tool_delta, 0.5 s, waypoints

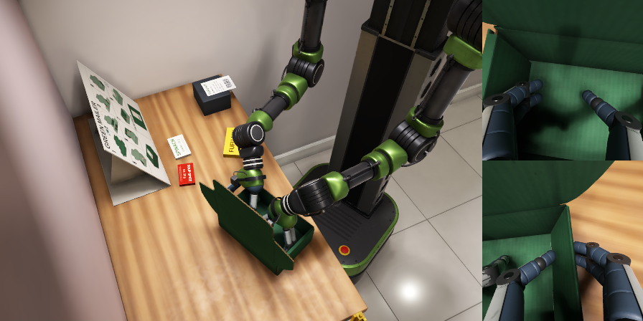R -34 1118 686, -42 79 -45, -71 3 70, 23, tips 0 -18 142, 12 22 144, -12 23 145. L 73 1136 580, -25 90 -36, -75 6 66, 60, tips 0 39 145, 12 -38 147, -12 -38 147. Base. Camera 1158, -1 79 62, 100 1 0

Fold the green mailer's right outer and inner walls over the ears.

R495504518504517503483t500506500i500492500m500490499 L490499513499499499503t500503501i500500500m500500502 B500500500
